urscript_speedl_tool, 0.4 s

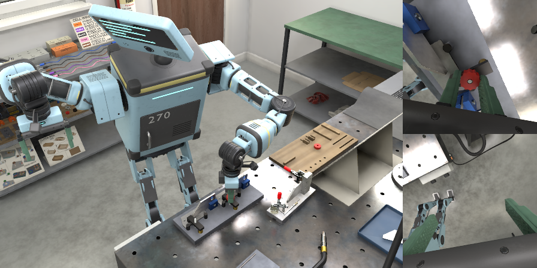R -451 700 884, 0 100 0, -88 0 -48, 110. L 89 1061 1041, 0 100 0, -2 0 -100, 29. Base. Camera 1125, -1 59 80, 100 2 0

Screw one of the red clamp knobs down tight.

speedl(in_tool([0.000, 0.000, 0.000, 0.00, 0.00, 0.00]), a=5) # right
rq_move(0) # right
speedl(in_tool([0.002, 0.001, 0.000, 0.00, 0.00, 1.95]), a=5) # left
rq_move(254) # left
set_base([0.000, 0.000, 0.000])
